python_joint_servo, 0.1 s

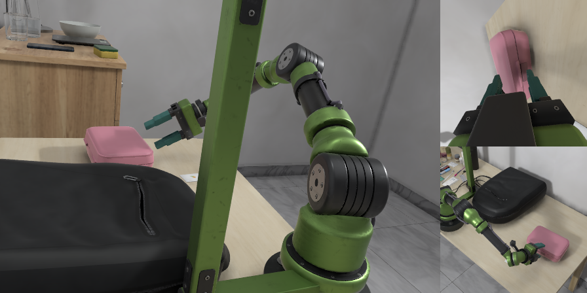R joints 17 62 22 65 24 76 -51, 568 138 80, 8 86 -51, 5 -51 -86, 55. Camera -362 371 423, 85 -39 -35, -37 -92 15
arm.servo_j([0.289, 1.088, 0.381, 1.126, 0.426, 1.331, -0.898])
arm.gripper.move(0.055)

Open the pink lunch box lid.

arm.servo_j([0.296, 1.100, 0.390, 1.137, 0.446, 1.311, -0.912])
